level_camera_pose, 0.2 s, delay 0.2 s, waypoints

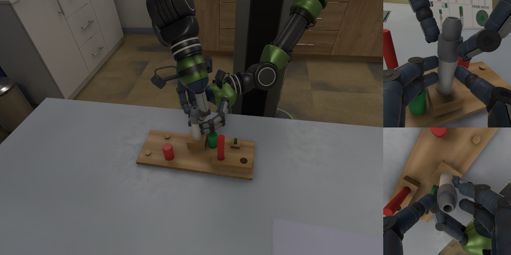R -23 395 442, 0 100 1, -44 -1 90, 29, tips 0 -23 145, 12 23 147, -12 23 147. L -18 442 450, -56 16 -81, -82 0 57, 17, tips 0 17 145, 12 -18 146, -12 -17 146. Base. Camera 520, -6 71 70, 100 8 0
R494599361500600501456499590029t500500500i500500500m500500500 L496610363444516419418500557017t500500500i500500500m500500500 B500500500

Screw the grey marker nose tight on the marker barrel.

R495599360500600500401500515030 L496611363444516419418500557003t500485494i500512496m500512497
